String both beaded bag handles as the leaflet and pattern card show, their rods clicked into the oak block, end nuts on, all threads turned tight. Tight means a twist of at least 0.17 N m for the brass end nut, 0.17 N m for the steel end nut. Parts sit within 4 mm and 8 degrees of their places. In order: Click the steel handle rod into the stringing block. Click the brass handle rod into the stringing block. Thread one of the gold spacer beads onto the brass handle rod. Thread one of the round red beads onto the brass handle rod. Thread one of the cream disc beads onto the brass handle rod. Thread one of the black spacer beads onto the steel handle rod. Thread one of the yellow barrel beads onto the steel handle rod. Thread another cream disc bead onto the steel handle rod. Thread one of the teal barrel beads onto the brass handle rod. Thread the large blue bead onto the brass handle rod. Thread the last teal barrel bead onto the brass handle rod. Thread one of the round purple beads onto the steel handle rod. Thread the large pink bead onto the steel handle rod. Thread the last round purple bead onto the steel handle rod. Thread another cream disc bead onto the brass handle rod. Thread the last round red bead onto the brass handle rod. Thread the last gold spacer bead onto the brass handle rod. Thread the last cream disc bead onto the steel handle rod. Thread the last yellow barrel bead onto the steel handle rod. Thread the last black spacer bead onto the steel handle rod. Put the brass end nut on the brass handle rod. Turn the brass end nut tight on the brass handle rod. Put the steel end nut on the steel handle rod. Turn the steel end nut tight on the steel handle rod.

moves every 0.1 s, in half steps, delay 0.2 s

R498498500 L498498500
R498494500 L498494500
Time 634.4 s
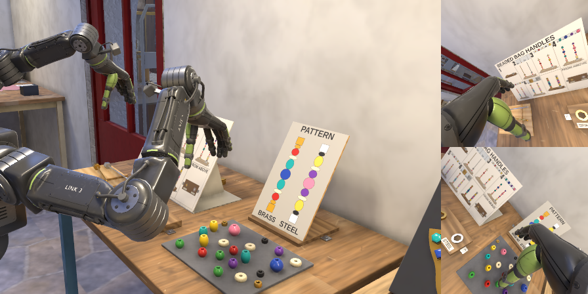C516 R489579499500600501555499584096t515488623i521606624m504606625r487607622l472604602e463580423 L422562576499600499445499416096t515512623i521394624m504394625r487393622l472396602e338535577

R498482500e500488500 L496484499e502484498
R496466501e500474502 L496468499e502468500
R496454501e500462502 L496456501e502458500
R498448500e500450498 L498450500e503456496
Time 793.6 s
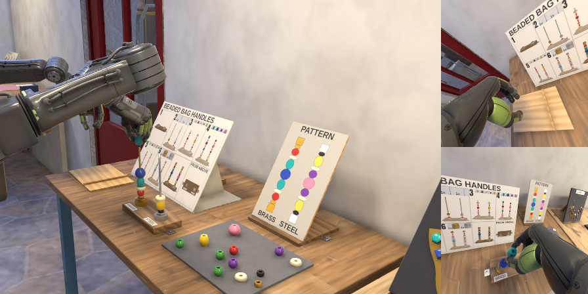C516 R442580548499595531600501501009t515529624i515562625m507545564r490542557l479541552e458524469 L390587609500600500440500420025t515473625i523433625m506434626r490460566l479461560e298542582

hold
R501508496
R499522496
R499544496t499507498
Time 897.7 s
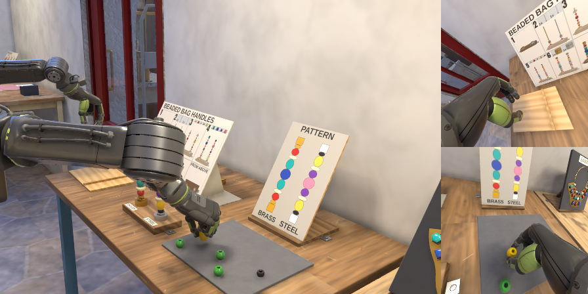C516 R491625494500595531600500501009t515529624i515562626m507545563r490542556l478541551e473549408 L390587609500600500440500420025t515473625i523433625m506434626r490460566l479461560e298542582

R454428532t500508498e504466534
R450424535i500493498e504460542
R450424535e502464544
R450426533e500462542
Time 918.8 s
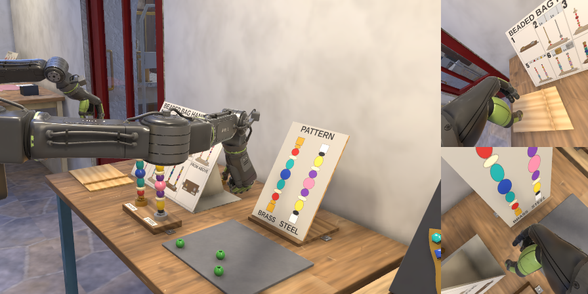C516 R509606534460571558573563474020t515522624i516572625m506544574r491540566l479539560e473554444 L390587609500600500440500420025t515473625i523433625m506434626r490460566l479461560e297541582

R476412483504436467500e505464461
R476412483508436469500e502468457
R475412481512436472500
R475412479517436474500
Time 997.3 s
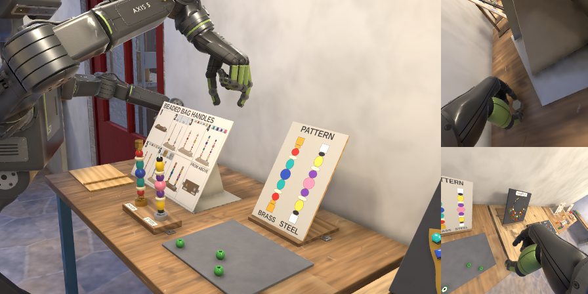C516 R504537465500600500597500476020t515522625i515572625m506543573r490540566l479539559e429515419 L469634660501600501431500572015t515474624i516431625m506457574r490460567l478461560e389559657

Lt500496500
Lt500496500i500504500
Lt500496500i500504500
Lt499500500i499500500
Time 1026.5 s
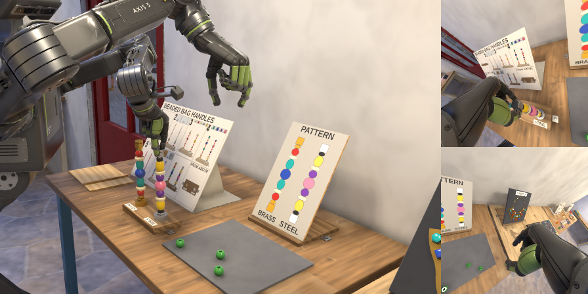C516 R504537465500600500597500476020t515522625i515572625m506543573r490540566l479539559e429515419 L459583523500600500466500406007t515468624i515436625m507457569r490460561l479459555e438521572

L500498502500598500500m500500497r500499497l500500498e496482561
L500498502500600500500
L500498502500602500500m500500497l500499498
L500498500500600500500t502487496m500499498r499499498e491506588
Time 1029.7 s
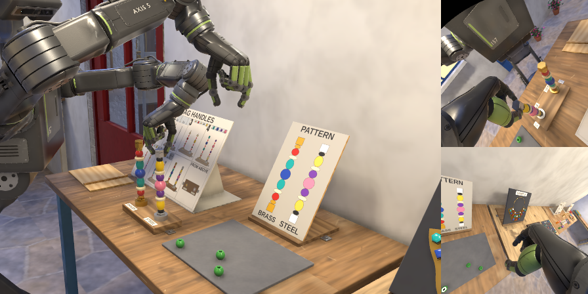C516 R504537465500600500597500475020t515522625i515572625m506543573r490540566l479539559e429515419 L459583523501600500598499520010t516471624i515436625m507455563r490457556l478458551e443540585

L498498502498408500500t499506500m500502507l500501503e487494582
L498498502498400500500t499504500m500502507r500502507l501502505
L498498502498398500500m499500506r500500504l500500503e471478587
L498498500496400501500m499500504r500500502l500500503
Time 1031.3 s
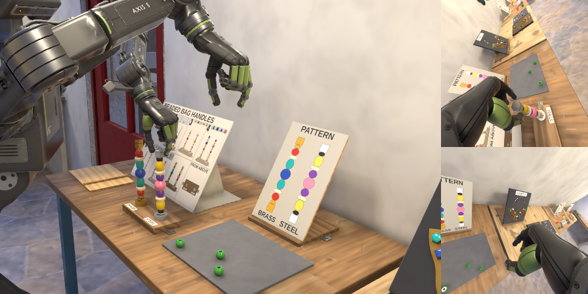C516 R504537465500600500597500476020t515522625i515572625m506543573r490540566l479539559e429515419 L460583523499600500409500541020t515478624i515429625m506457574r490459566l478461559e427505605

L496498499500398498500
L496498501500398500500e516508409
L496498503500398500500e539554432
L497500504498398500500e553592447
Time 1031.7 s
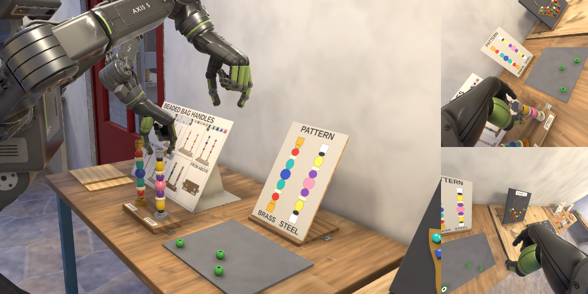C516 R504537465500600500597500475020t515522625i515572625m506543573r490540566l479539559e429515419 L460583523501600500406500467020t515478624i515429625m506457574r490459566l478461559e429503585

L497502504498398502500e543588446
L494502503501408504500
L492500499500426502500
L494500499500450500500
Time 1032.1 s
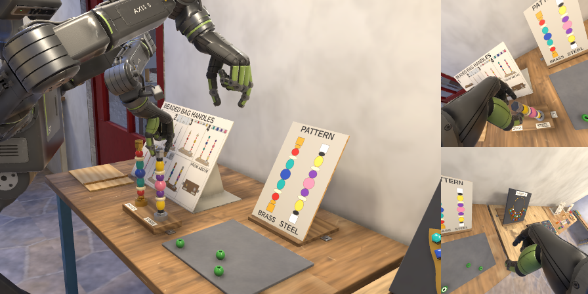C516 R504537465500600500597500476020t515522625i515572625m506543573r490540566l479539559e429515420 L460583523500600499447500415020t515478624i515429625m506457574r490459566l478461559e437516577

L496498503500478500500
hold
hold
hold
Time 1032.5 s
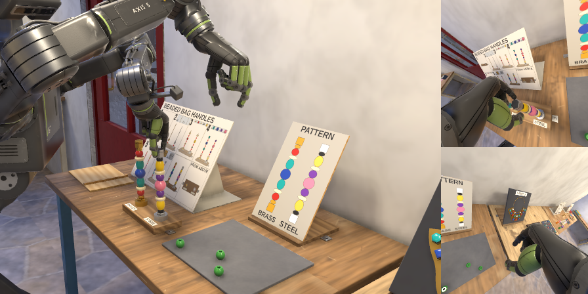C516 R504537465500600500597500475020t515522625i515572625m506543573r490540566l479539559e429515419 L459583523500600500474500403020t515478624i515429625m506457574r490459566l478461559e438520571

Lt500496500i500504500
hold
hold
Lt500497500i500504500
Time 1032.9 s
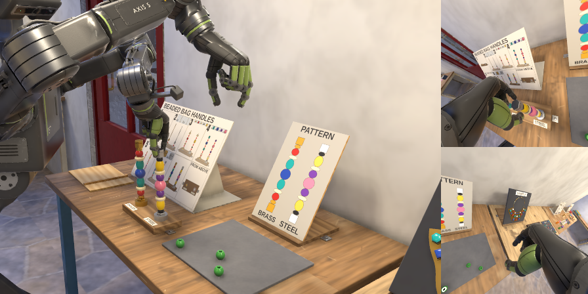C516 R504537465500600500597500476020t515522625i515572625m506543573r490540566l479539559e429515419 L459583523500600500474500403018t515476624i515431625m506457574r490459566l478461559e438520571

hold
Lt500497500i500504500
Lt500497500i500499500
hold
Lt499497500
Lt499497500
hold
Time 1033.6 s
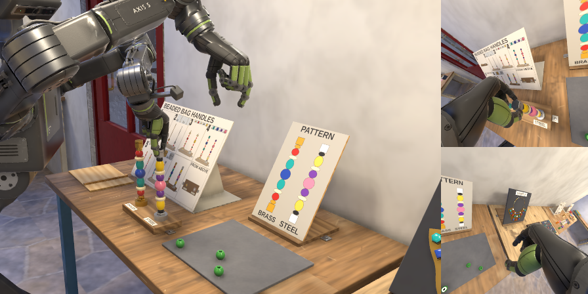C516 R504537465500600500597500476020t515522625i515572625m506543573r490540566l479539559e429515419 L459583523500600500474500403010t515470624i516433625m506457574r490459566l478461559e438520571

Lt500499500
Lt501497499i500505499m500500499
Lt501491498i501510498m500500497r500500497l501499498
Lt501487496i501513496
Lm500500497r500500497l501500497
L498498502500514500500t501487496i502512496m500500497r500500497l500500498
L498498502500538500500m500500497l500500498
L498498502500562500500i502512497m500500497r500500497l500500498
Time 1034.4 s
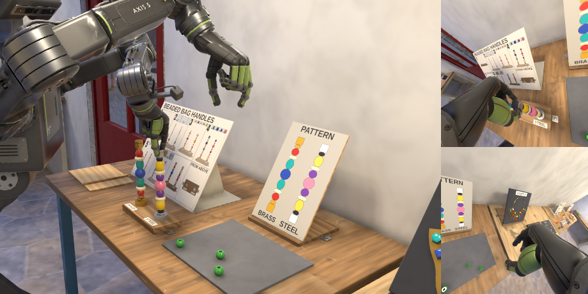C516 R504537465500600500597500476020t515522625i515572625m506543573r490540566l479539559e429515419 L459583523500600500473500404006t515468624i515436625m506456571r490459563l479461557e438520571

L498498502500584500500m500500497l500499498
L500498502500596500500m500500497r500499497l500499498
L500498502500600500500
L500498502500600498500m500500497r500499498l500499498e499516585
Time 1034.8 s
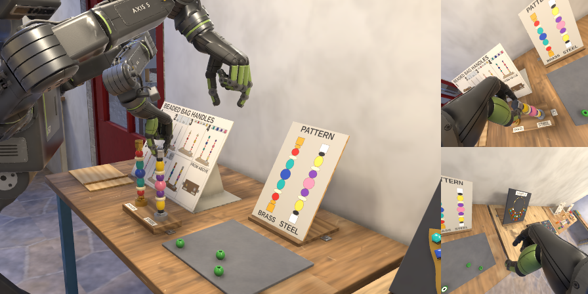C516 R504537465500600500597500476020t515522625i515572625m506543573r490540566l479539559e429515420 L459583523499600500421499438007t515468624i515436625m506456566r490459559l479460554e438518582

L502498500500600498500
L502498500500598500500m500499498r499499498l500499498
L500498500500600500500
L500498500500596500500
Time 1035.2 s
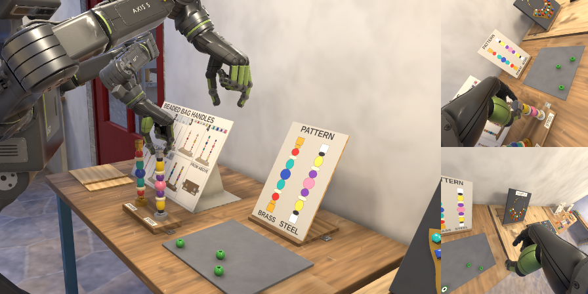C516 R504537465500600500597500476020t515522625i515572625m506543573r490540566l479539559e429515420 L459583523500600500401499511007t515469624i516437625m506456564r490458557l478458551e436522602

L502498500500594500500
L502498500498590500500e485534554
L500498498498584500500
L500498498498580500500
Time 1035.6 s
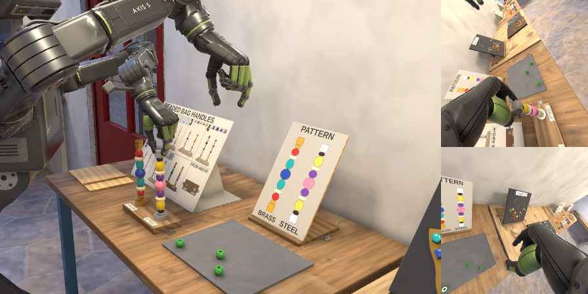C516 R504537465500600500597500476020t515522625i515572625m506543573r490540566l479539559e429515419 L459583523500600501427499568008t516469624i516437625m506455563r490458556l478458551e434528614

L502498498498580500500
L500498498498582502500e518572485
L500498498500586502500
L500498498500594502500
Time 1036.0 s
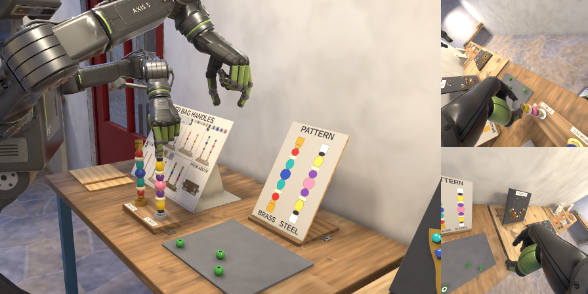C516 R504537465500600500597500476020t515522625i515572625m506543573r490540566l479539559e429515419 L459583523501600501488499599008t517469624i516438625m506455563r490458556l478458551e435540618

L498498498500598502500
Re500498500 L496498499500602502500t497485495i501509497r500499500e528510420
L496498499500602502500
L496498499502600502500
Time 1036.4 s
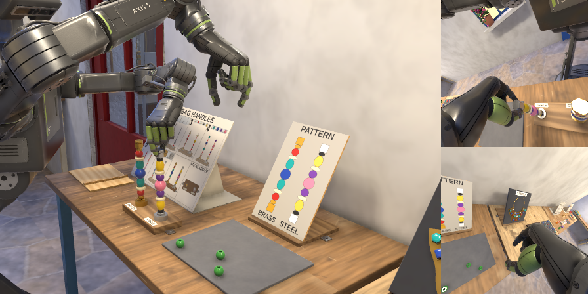C516 R504537465500600500597500475020t515522625i515572625m506543573r490540566l479539559e429515419 L459583523501600500550499587008t517469624i516437625m506455563r490458556l478458551e439548609

L494498499502592502500e514480409
L494498499502578502500i502512497e506460427
L494496499502554502500e501460447
L494496499500526502500
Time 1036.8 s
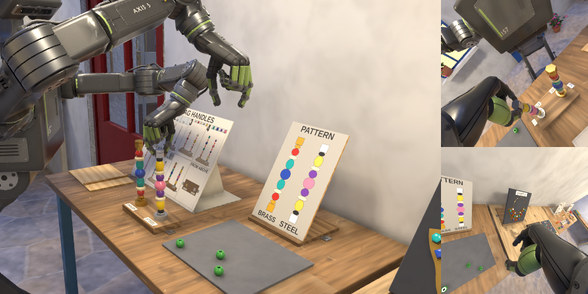C516 R504537465500600500597500476020t515522625i515572625m506543573r490540566l479539559e429515419 L459583523501600499595499533007t516468624i515436625m506455563r490457556l478458551e443546591

hold
hold
hold
Lt499493498i501506498e499490494
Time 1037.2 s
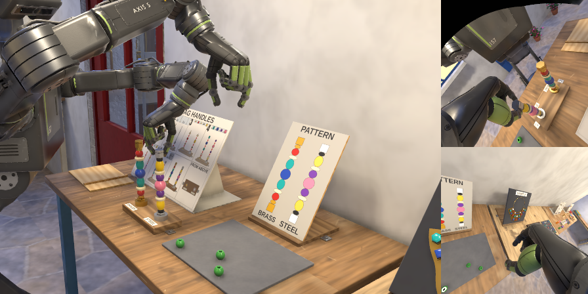C516 R504537465500600500597500476020t515522625i515572625m506543573r490540566l479539559e429515419 L459583523501600499599500515007t516468624i516436625m506455563r490457556l478458551e443541585

L496496499502496502500t500499500i500501500
L496496499500474502500t500502500i500498500
L496496499500448500500t500504500i500496500e496498545
L496496501500424500500t500506500i500493500m500501502r500501502l500501501
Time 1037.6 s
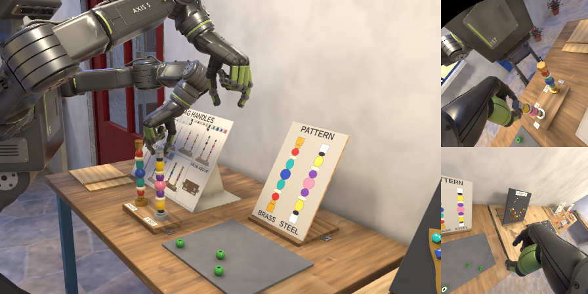C516 R504537465500600500597500476020t515522625i515572625m506543573r490540566l479539559e429515419 L459583523500600500598500519009t516470624i516436625m506455563r490457556l478458551e443539585

L498498502498410500500t499507500m500501506r500502504l500502504e486492580
L498498502496402501500r500503505l501503504
L498496502498400500500t499502500i499499500m500500506r500501506l501501505e471474585
L498496500498400500500m500500505
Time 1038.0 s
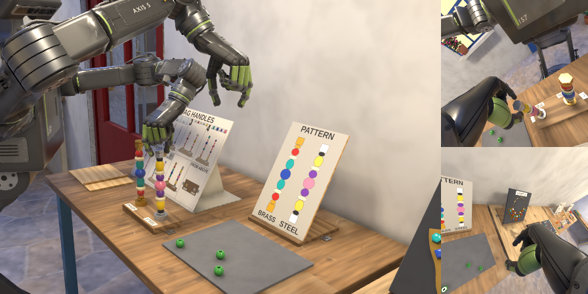C516 R504537465500600500597500476020t515522625i515572625m506543573r490540566l479539559e429515419 L459583523501600501570499571019t515477624i516429625m506457567r490459559l478460553e441538599

L500498500498402500500m500500504r500499503l500500503e463446559
L500498500496410501500r500500502
L498496502498420498500m500500502r500500502l500500502
L496498503498426498500e465408493
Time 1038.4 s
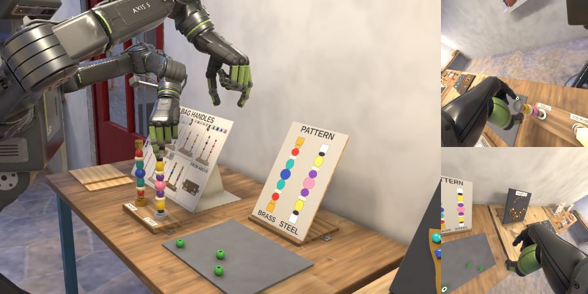C516 R504537465500600500597500476020t515522625i515572625m506543573r490540566l479539559e429515419 L459583523500600501503499600020t515478624i515428625m506457573r490459564l478461558e434530615

L498498502498432500500
L498496502498436500500
L498498502498436500500
L496498503500434500500r500501500e493470465
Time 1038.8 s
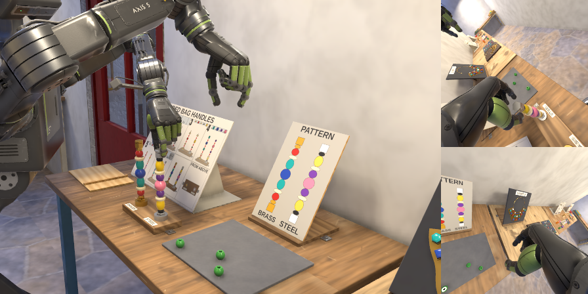C516 R504537465500600500597500476020t515522625i515572625m506543573r490540566l479539559e429515419 L460583523500600500445500584020t515478624i515428625m507457574r490459566l478461559e425507612

L498498500500432500500e517512480
L500498502498426500500
L498498502498414500500
L496498501498404500500
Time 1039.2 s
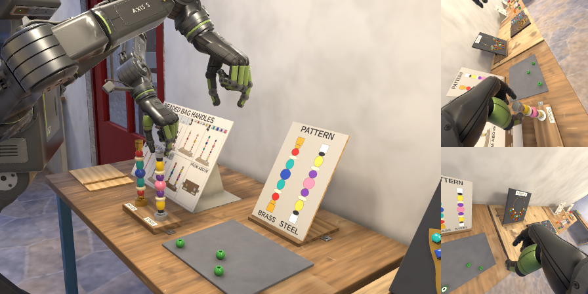C516 R504537465500600500597500476020t515522625i515572625m506543573r490540566l479539559e429515419 L460583523500600500411500545020t515478624i515428625m507457574r490460566l478461559e426503604

L496498499500400500500
L498498500500400500500e518510411
L498500502500398500500e541554432
L496502503498400502500e555588446
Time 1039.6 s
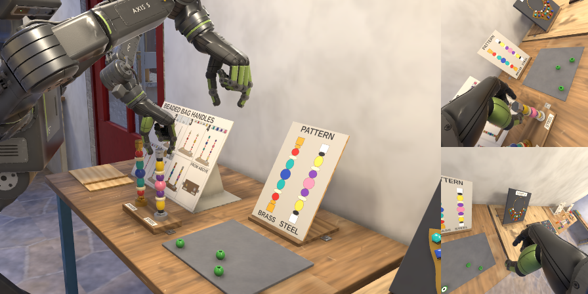C516 R504537465500600500597500475020t515522625i515572625m506543573r490540566l479539559e429515419 L460583523501600500402500482020t515478624i515428625m507457574r490460566l478461559e427500590

L495502505498400502500e548590449
L494500503500406502500
L492500501500422502500
L494498501500446502500
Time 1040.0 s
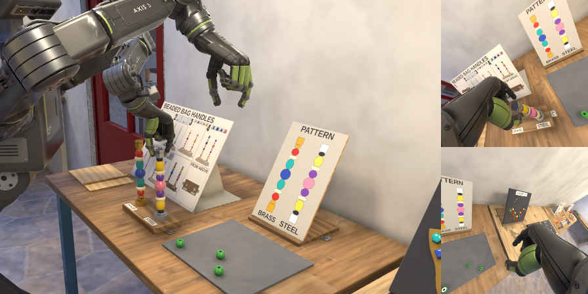C516 R504537465500600500597500476020t515522625i515572625m506543573r490540566l479539559e429515420 L460583523501600499441500419020t515478624i515428625m507457574r490460566l478461559e436515578

L496498503500472500500
L496500503500492500500
hold
hold
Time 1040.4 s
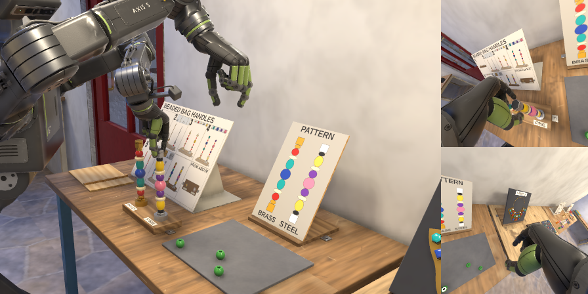C516 R504537465500600500597500475020t515522625i515572625m506543573r490540566l479539559e429515420 L459583523500600500472500404020t515478624i515428625m507457574r490460566l478461559e437519571

Lt500495500i500504500
hold
Li500505500
Lt500496500i500505500
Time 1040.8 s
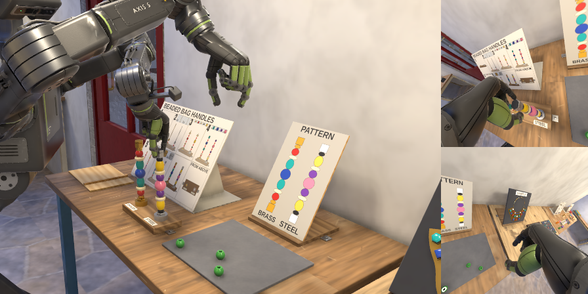C516 R504537465500600500597500476020t515522625i515572625m506543573r490540566l479539559e429515420 L459583523500600500471500404017t515475624i515430625m507457574r490460566l478461559e437519571

Lt500496500i500505500
Lt500496500i500505500
Lt500496500i500499500
Lt500496500i500499500
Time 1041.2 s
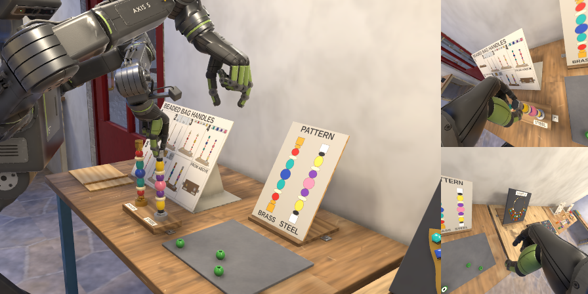C516 R504537465500600500597500476020t515522625i515572625m506543573r490540566l479539559e429515420 L459583523500600500471500404010t515470624i515435626m507457574r490460566l478461559e437519571

Lt500497499i501507498m500500499
L498498502t501493498i502514497m500500497r500499498l501500498
Lt501488496i502518495r500500497
Li502516495m500500497r500500497l501499497
L498498500500510500500t501486495m500500497r500500497
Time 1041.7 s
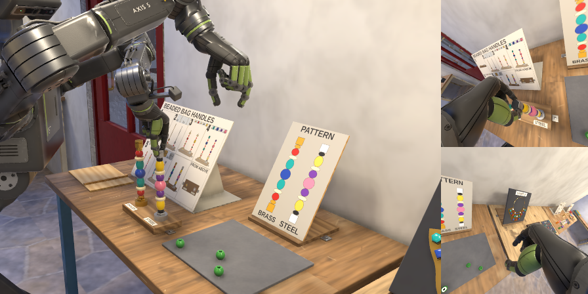C516 R504537465500600500597500476020t515522625i515572625m506543573r490540566l479539559e429515419 L459583523500600500471500404007t515469624i515436626m507457572r490460565l479461558e437519571

L498498500500534500500m500500497r500500497l501500498
L498498500500558500500t501486496m500500497r500500497l500500498
L498498502500580500500m500500497r500500497l500500498
L500498502500594500500e507510568
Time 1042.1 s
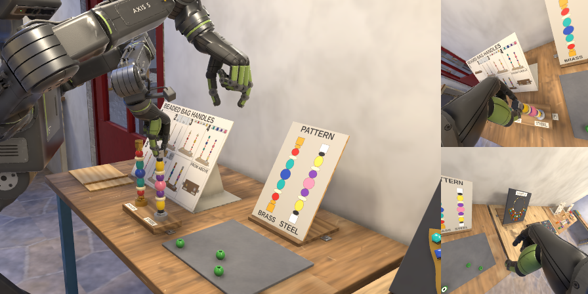C516 R504537465500600500597500476020t515522625i515572625m506543573r490540566l479539559e429515419 L459583523500600500455500411007t515468624i515436625m507457569r490460561l479460555e437518573

L500496502500598500500m500500497r500499497l500499498
L500498500500598500500
L500498500500598498500
L500496500500598500500t502486496i502514496m500499498r500499499l500499498
